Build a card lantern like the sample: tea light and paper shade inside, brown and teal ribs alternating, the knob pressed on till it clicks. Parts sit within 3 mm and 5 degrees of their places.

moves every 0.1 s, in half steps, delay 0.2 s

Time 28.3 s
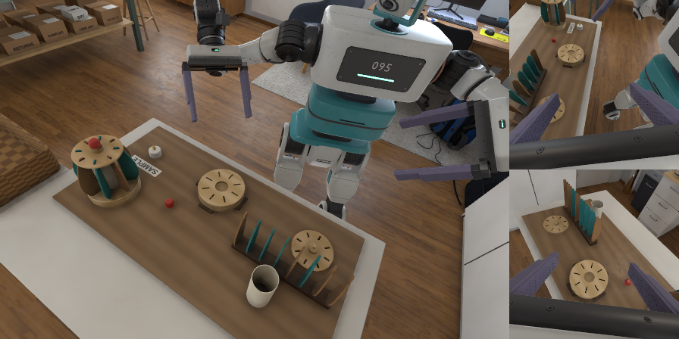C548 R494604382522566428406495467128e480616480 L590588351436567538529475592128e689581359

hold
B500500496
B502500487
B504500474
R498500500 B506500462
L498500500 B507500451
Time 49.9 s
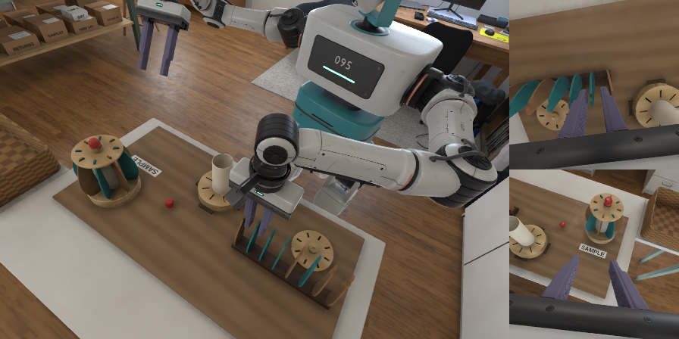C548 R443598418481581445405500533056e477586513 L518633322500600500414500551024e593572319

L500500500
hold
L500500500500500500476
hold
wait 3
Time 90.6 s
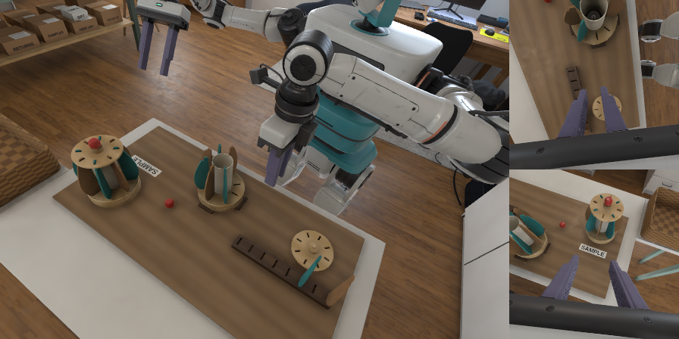C548 R443598418481581445405500533056e477586513 L527609339499600500564500577024e598558319

L553522418498600500500
L555528416500600500500
L555536414500596498500
L546550428500580498500
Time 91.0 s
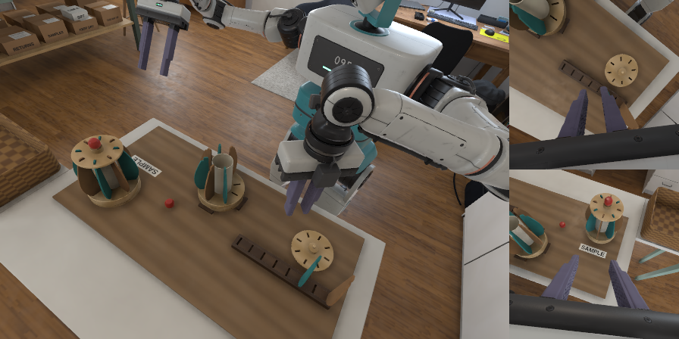C548 R443598419481581445405500533056e477587513 L538612321500600500599500511024e611562314

L534564447498560500500
L517568473498534500500
L506562492
L500546500
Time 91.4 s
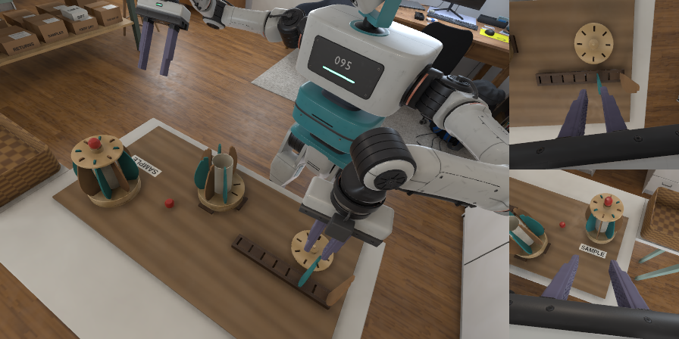C548 R443598418481581445405500533056e477587513 L548623305500600500588500453024e622570311

L500530500
L500516500
hold
hold
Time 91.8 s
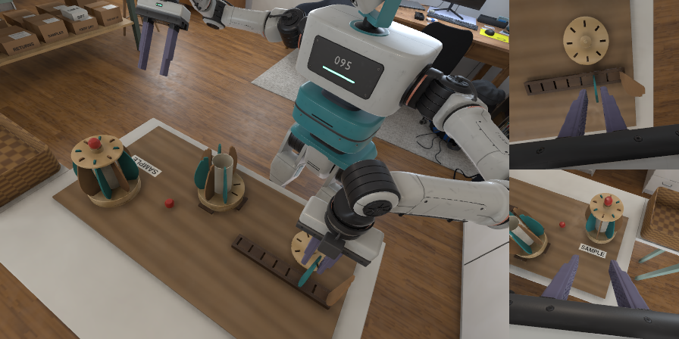C548 R443598419481581445406500533056e477587513 L549634304500600500586500449024e623574311

hold
L500498502500500500476
hold
L500500500
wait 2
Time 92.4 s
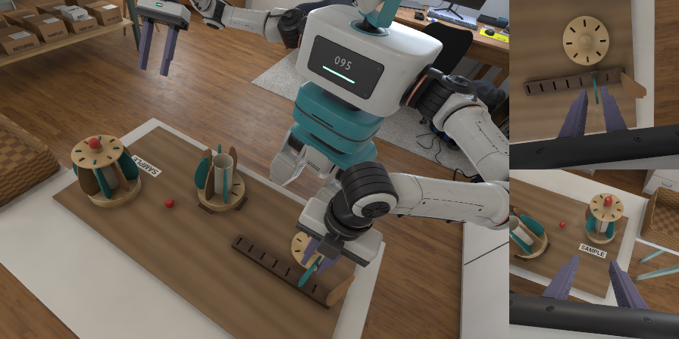C548 R443598418481581445405500533056e477587513 L549634304500600500586500449024e624575311

hold
L500482500
L500452500
L492430510500488500500
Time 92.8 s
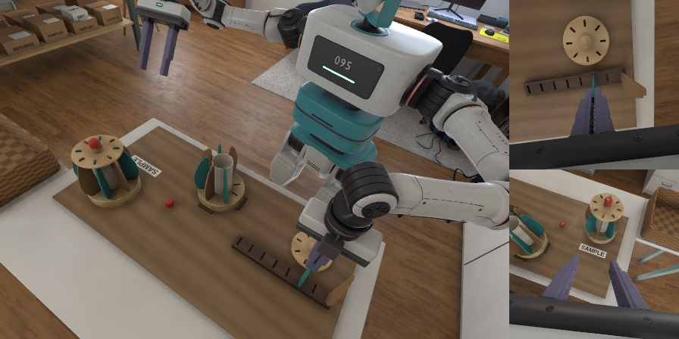C548 R443598418481581445405500533056e477587513 L549634304500600500586500449003e624575311

L481430529500466500500e476462505
L468438553500446500500e464464507
L456450573500428500500e450468510
L445462584500416500500e439468516
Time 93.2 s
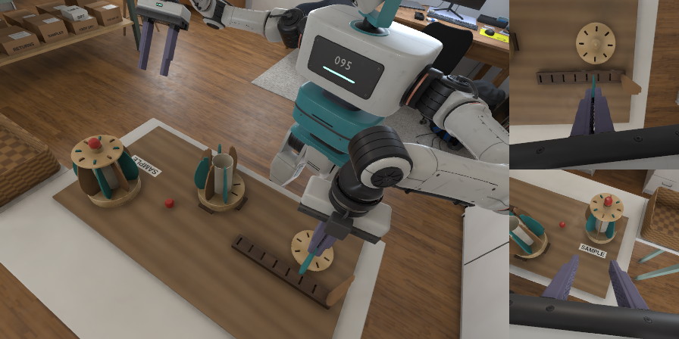C548 R443598418481581445406500533056e477587513 L546620308500600500594500465003e621569311

L445470590500410500500
L445476590500408500500
L447484588502406502500
L447492586502406502500
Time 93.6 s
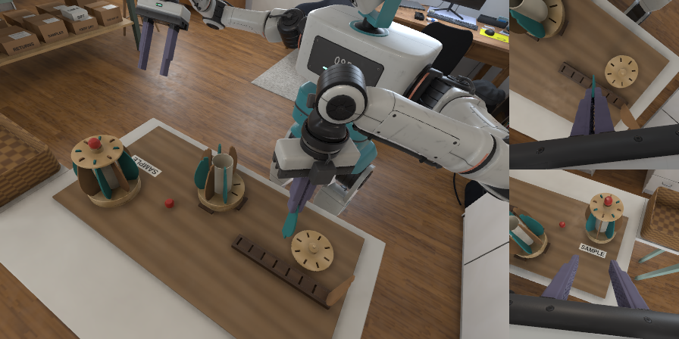C548 R443598419481581445406500533056e477587513 L535611327501600499596500527003e609562315

L445498586500406502500
L443506588500406502500
L443512590500406502500
L443520590500410502500
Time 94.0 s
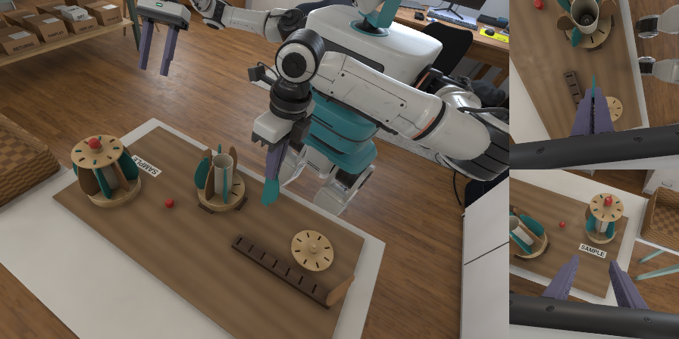C548 R443598418481581445406500533056e477587513 L523610347501600499555500584003e594557322

L443528588500418500500
L452538572500434502500
L466550551500452502500
L481548527502472502500e482512513
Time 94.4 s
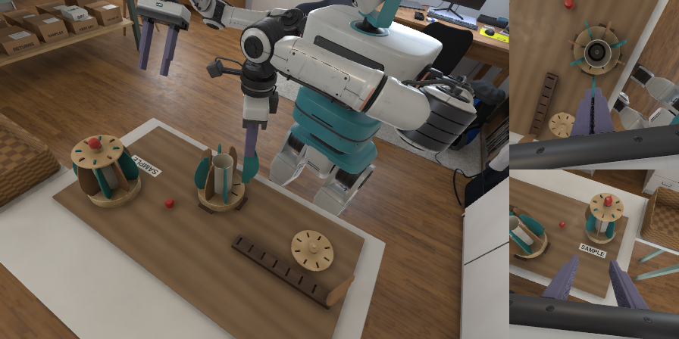C548 R443598419481581445406500533056e477587513 L511615366501600499494501600003e579555333

L494536510502488502500e494508502
L500524502
L500518500
L500514500
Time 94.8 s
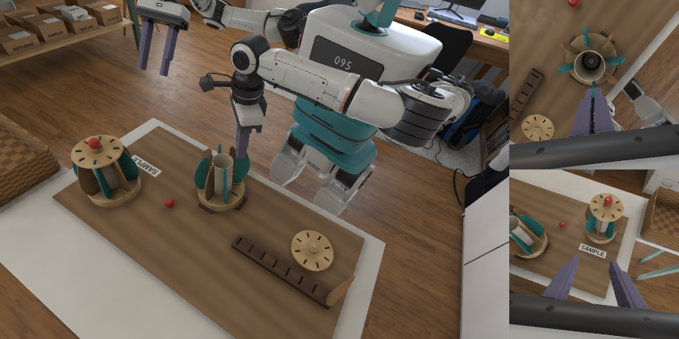C548 R443598418481581445406500533056e477587513 L507624372500600500476500597003e574558337

L500512500
L500512500
L500510500
L500508500
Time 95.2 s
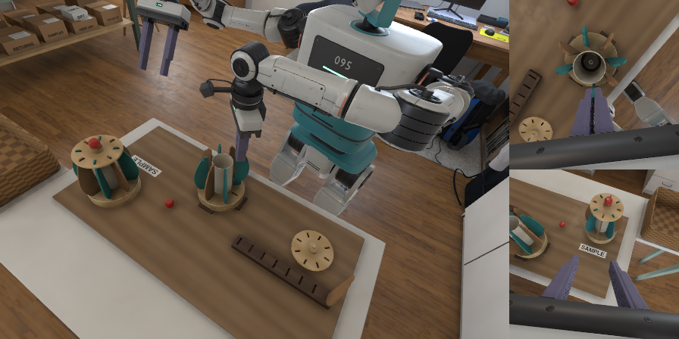C548 R443598419481581445405500533056e477587513 L507627372500600500476500597003e574560336

hold
L500500500
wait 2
L500508500
L500516500
L500516500
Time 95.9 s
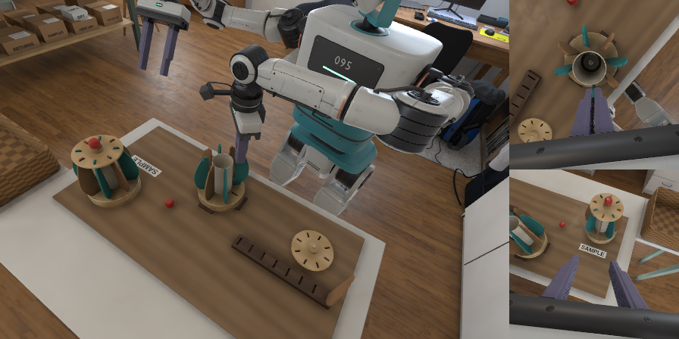C548 R443598419481581445406500533056e477587513 L507629372500600500476500597003e573560336

L500512500
L500508500
L500506500500500500512
hold
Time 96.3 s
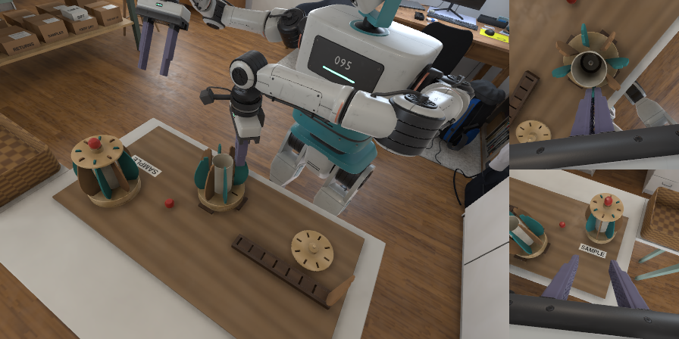C548 R443598419481581445406500533056e477587513 L507632372500600500476500597003e573562336

hold
hold
L500494500
L500464500
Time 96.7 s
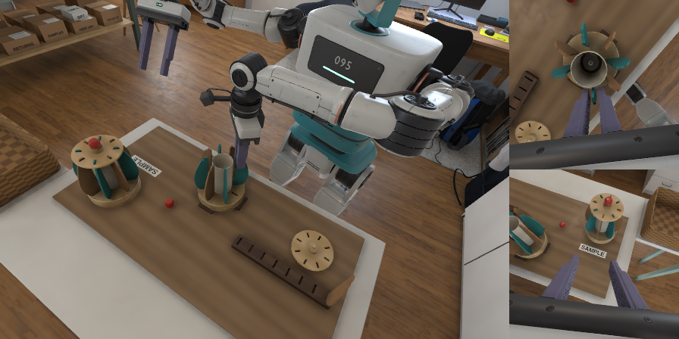C548 R443598418481581445405500533056e477587513 L507633372500600500476500597015e573562336

L502434496500504500500
L515428482500518500500
L529438461500534498509
L546452440500550498500
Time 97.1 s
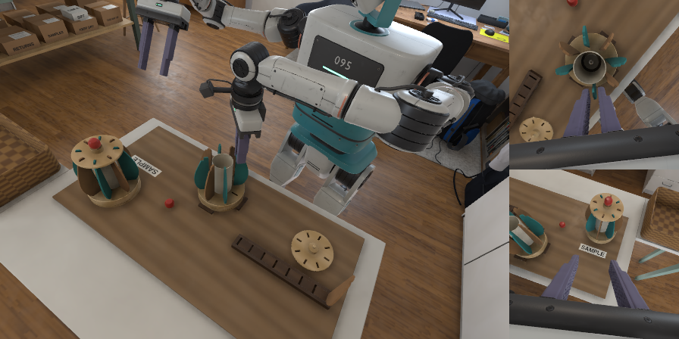C548 R443598419481581445406500533056e477587513 L507625371500600500477500597015e574559336

L557464422500564500500
L565474414500572500500
L567480414500576498500
L567486414500580498500
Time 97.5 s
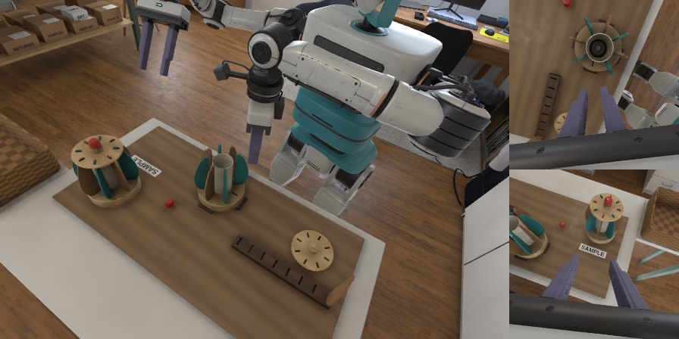C548 R443598419481581445405500533056e477587513 L516614359500600500513500599024e585555328

L565490412500584498500
L567494410500586498500
L567500412500586498500
L567508412500586500500
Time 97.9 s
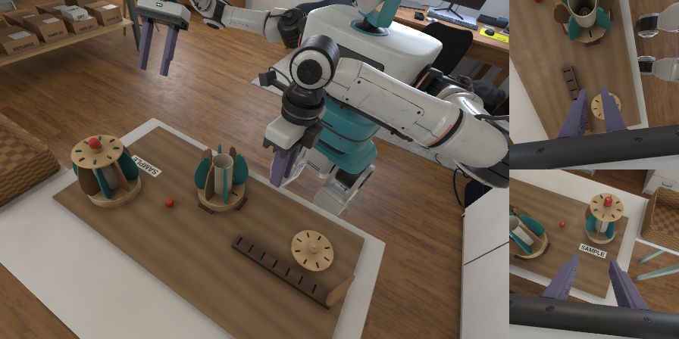C548 R443598419481581445405500533056e477587513 L531610339500600500567500574024e602558318

L565512414500586500500
L565516414498582498500e570518488
L565520412498578498500e564516492
L565526414500572498500e562518496
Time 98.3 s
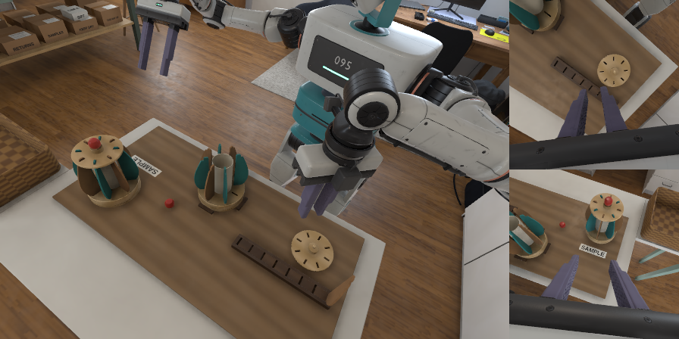C548 R443598418481581445405500533056e477587513 L546611320499600501598501518024e618564312

L563534420500566498500
L550544436498552500500
L534554453498536500500
L517560475498518500500
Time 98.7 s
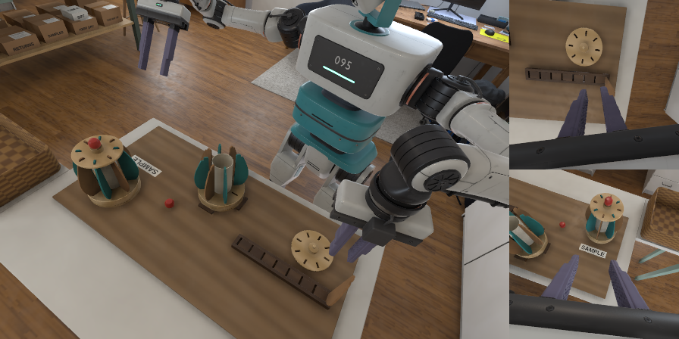C548 R443598418481581445405500533056e477587513 L560617301500600501593500464024e632568311

L504560492
L500548500
L500530502500500500500
L500514502
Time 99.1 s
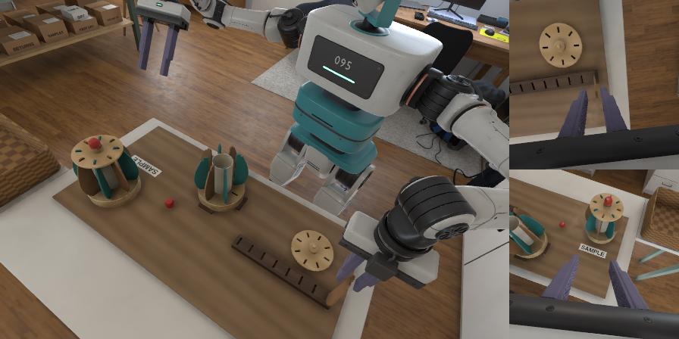C548 R443598418481581445406500533056e477587513 L565630294500600500586500449024e637573311

L500504500
hold
hold
L500500500500500500476
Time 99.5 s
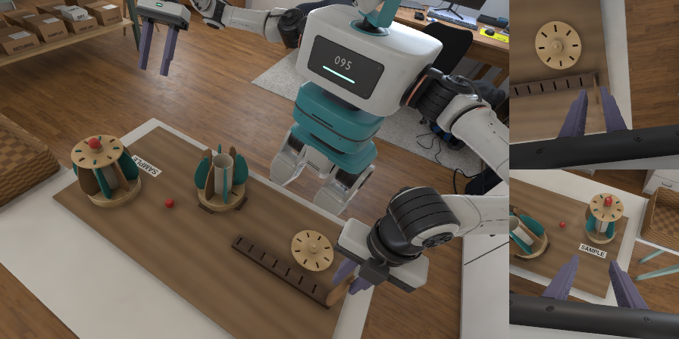C548 R443598418481581445405500533056e477587513 L565634295500600500586500449024e638575311

hold
hold
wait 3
L500482500
L500450500
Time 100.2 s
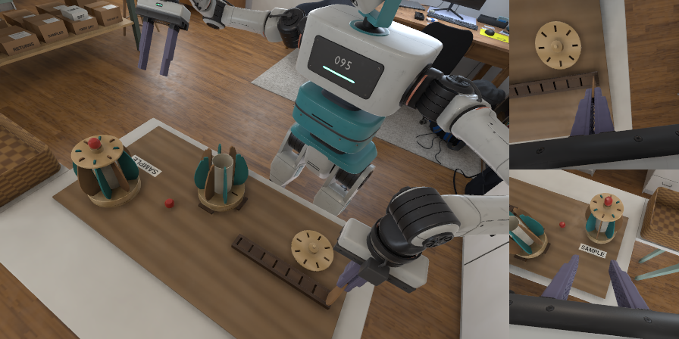C548 R443598418481581445405500533056e477587513 L565634295500600500586500449003e638575311

L490434512500492500500
L471438531500480498500
L450450554500466498500
L435462574500454500500e440476500
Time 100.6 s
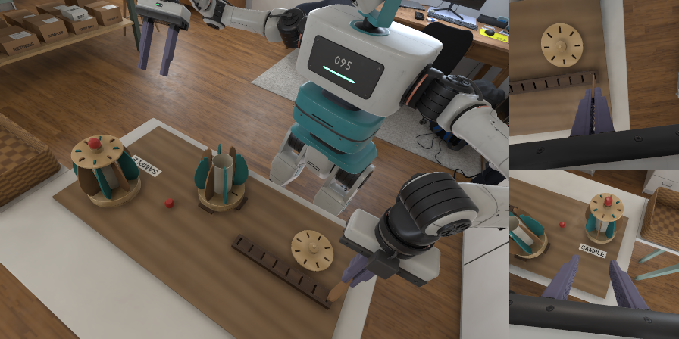C548 R443598418481581445406500533056e477587513 L564625296500600500587500451003e636572311

L427474586500448500500e436476504
L423482589500442502500e430478508
L421488587500438502500e422478513
L421488587500434502500
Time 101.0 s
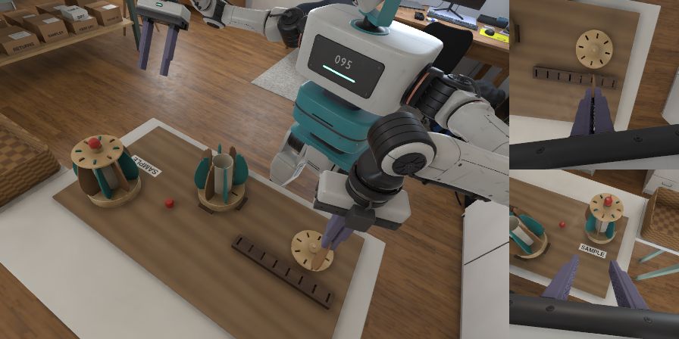C548 R443598418481581445406500533056e477586513 L551616311501600500598499481003e623567311

L421490589502434500500
L421490589502434502500
L421492587500434502500
L423496589500438502500
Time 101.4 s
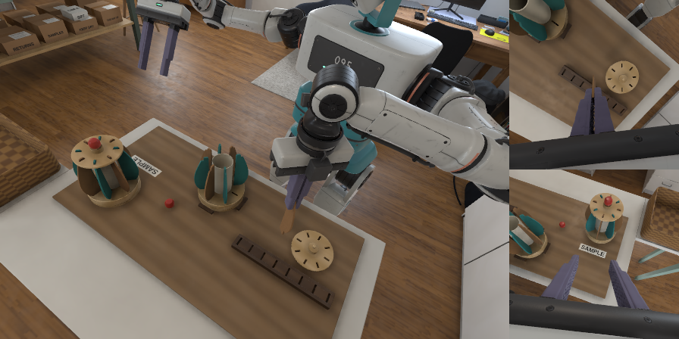C548 R443598419481581445406500533056e477587513 L534614331501600500596499529003e605562316

L423504587500442502500
L423514585500446502500
L436530572500456502500
L456546551500468502500
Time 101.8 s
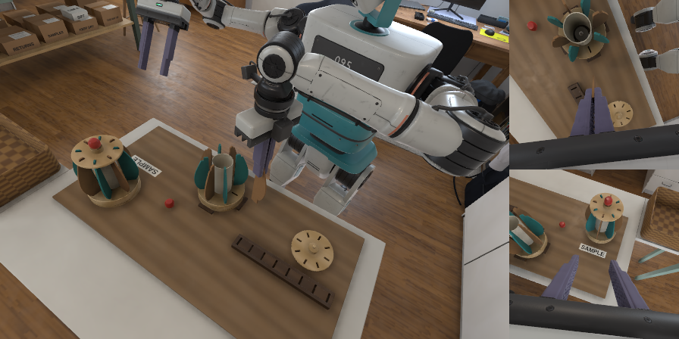C548 R443598419481581445406500533056e477587513 L516613350501600500572500570003e586559326

L475550527500482502500
L492538510
L498526502
L500518498
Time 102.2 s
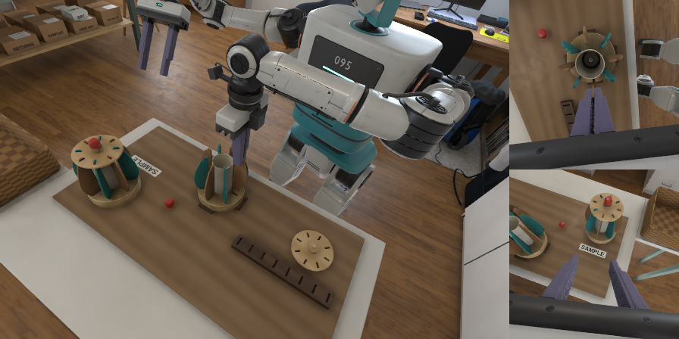C548 R443598419481581445406500533056e477587513 L506622362501600500552500585003e575562334

L500514498
L500512500
L500512500
L500510500
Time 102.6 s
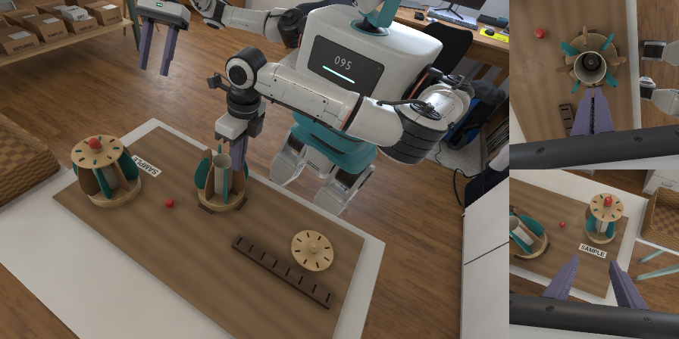C548 R443598418481581445406500533056e477587513 L506626362500600500552500585003e575564334

L500506500
hold
hold
L498508500
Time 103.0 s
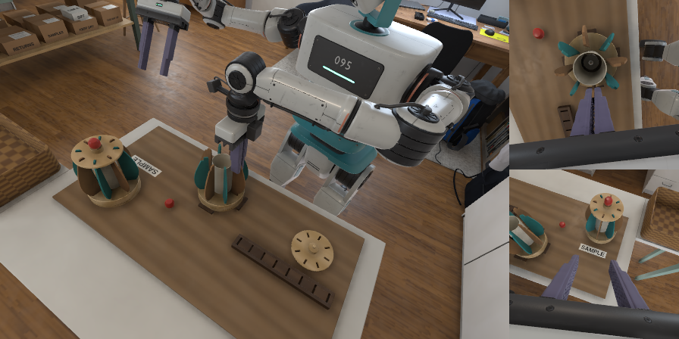C548 R443598418481581445406500533056e477587513 L506628363500600500552500585003e575565334

L498516500
L500516500
L500512500
L500508500
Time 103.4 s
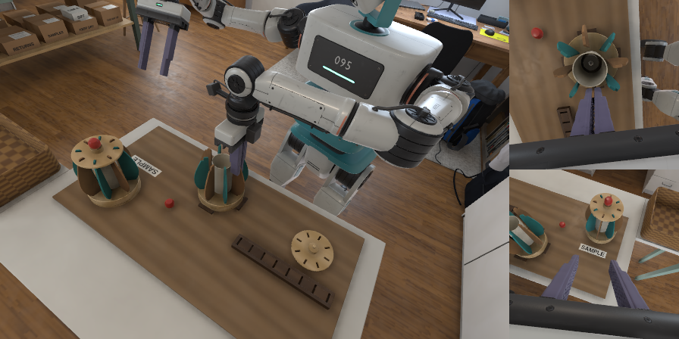C548 R443598419481581445406500533056e477587513 L505631363500600500552500585003e574566334

L500506500500498500512
hold
L500500500500500500500
L500500500
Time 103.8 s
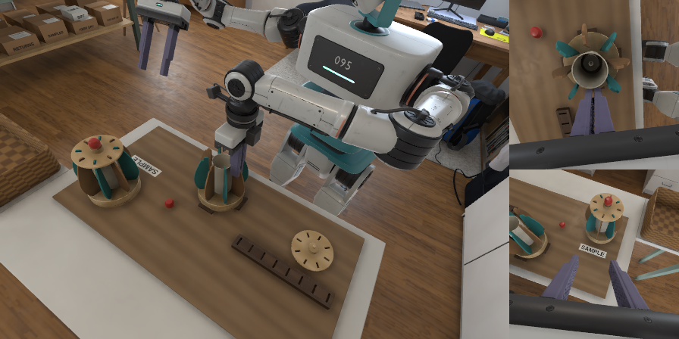C548 R443598419481581445406500533056e477587513 L506632363500600500551500586007e574567333

L500494500
L500466502
L502436500
L516434491502496504500
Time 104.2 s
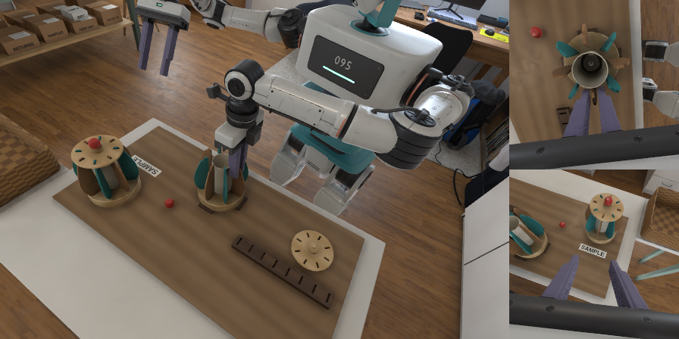C548 R443598418481581445406500533056e477587513 L506631363500600500551500586015e574567333

L535450477506492508540
L557472460508488512540
L576490451507484516540
L584508447509480518540
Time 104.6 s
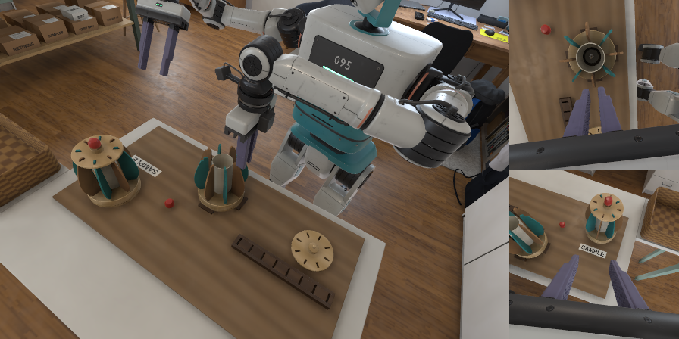C548 R443598419481581445405500533056e477587513 L511618359495600502548500588015e580561330

L584522447509480518540e638526441
L580536447509480520520
L576544449509478520500
L574552450507478522500
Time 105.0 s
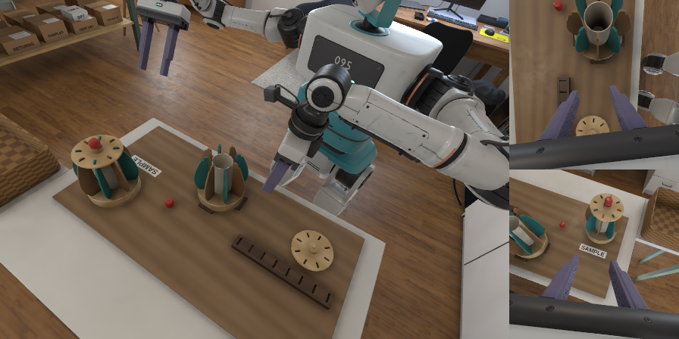C548 R443598418481581445405500533056e477587513 L529621347480598507535501594058e607565315

L570556450505480522500
L570558450505480520500
L568558452503480520500
L562558456501484518500
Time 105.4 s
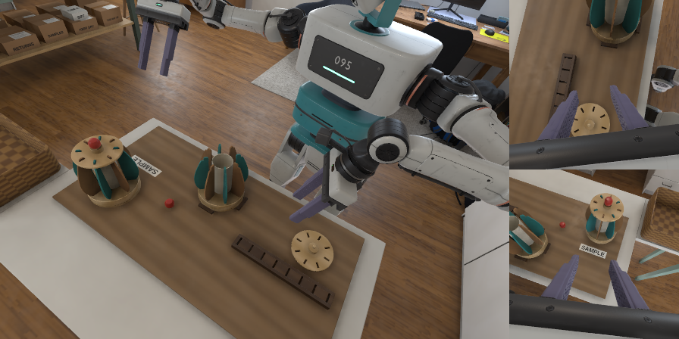C548 R443598418481581445405500533056e477587513 L545633336462592507519500598058e639575311

L553556462502488514500
L537550473502490508500
L521542485500494504500
L508524494500498502500
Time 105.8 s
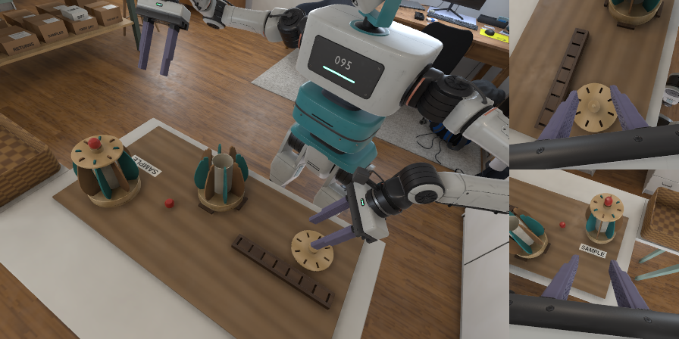C548 R443598419481581445405500533056e477587513 L557645327450586504507500600058e664581319

L502508498
hold
hold
L500518498500500500483
L500536498
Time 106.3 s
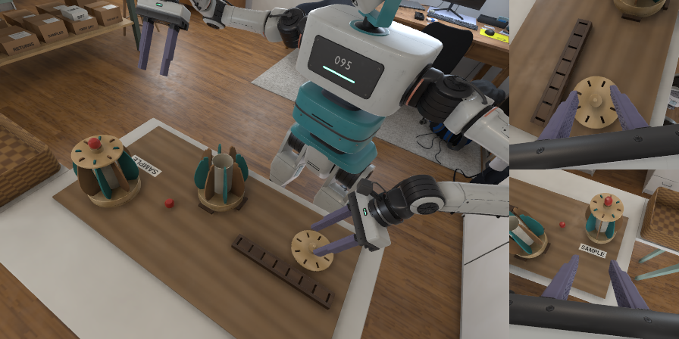C548 R443598419481581445405500533056e477587513 L559650326448586503506500600058e668582322

L500540498
L500536500
L502526500
L500514500
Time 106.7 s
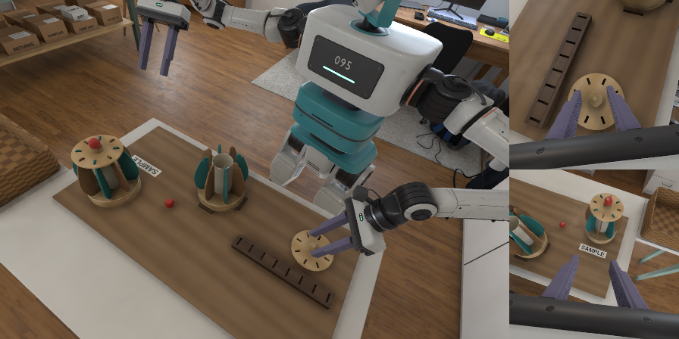C548 R443598418481581445405500533056e477587513 L559656325448586503506500600041e667583321

hold
hold
L500500500500500500460
hold
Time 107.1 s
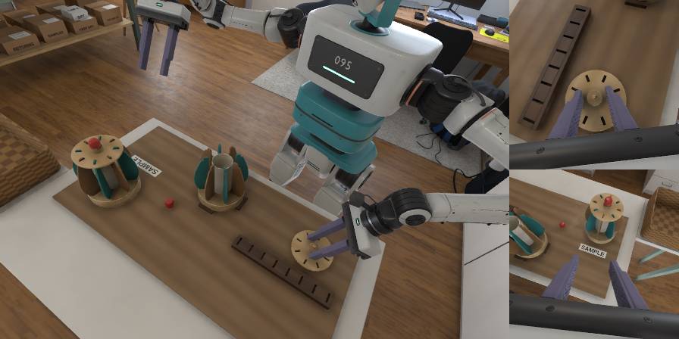C548 R443598418481581445405500533056e477587513 L559660325448586503506500600041e667584321

hold
hold
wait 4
L500486500
L498468502
